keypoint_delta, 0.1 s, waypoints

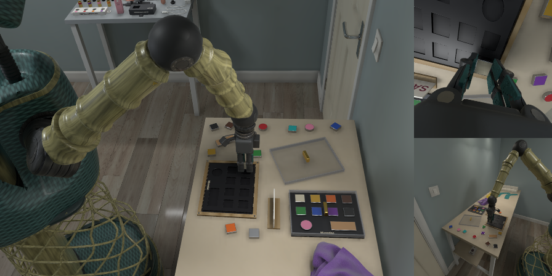R 37 1084 981, -1 100 0, 14 0 99, 31. Base. Camera 1136, -6 69 72, 100 9 0

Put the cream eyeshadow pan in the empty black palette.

R500503500501500504500501495 B500500500
